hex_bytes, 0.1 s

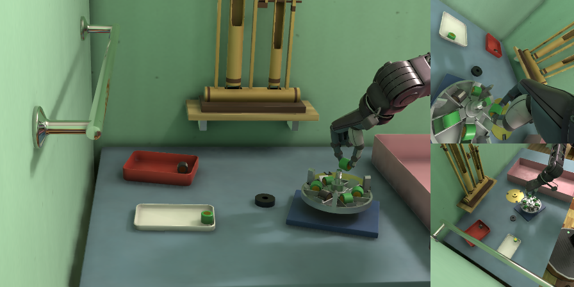R 272 462 1146, 11 99 11, -70 0 71, 7, tips 14 25 104, 13 50 105, 6 38 53, -9 35 47, -18 35 43. Base. Camera 1373, 1 36 93, 100 -4 0

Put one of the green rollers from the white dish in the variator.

7FE7EC8727F87FB7E8FFF800800800800800800800800800800800800800800800800800800
